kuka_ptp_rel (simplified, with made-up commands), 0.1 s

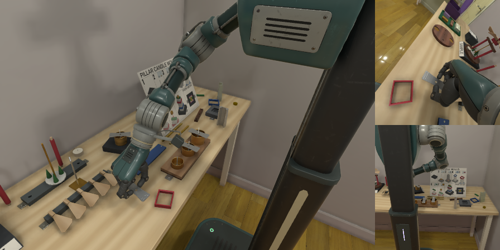R joints 52 9 -111 92 34 -37 24, 296 192 43, 0 -4 -100, 13 99 -4, 9, tips 18 30 107, 18 63 108, 7 45 64, -10 42 58, -22 42 52. Torso joints 784. Base. Camera 0 478 530, 38 -75 -55, -87 -48 5

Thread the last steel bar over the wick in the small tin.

PTP_REL {A1 1.67, A2 2.58, A3 -0.92, A4 2.95, A5 1.95, A6 -0.45, A7 -1.14}
GRIP(0.0)
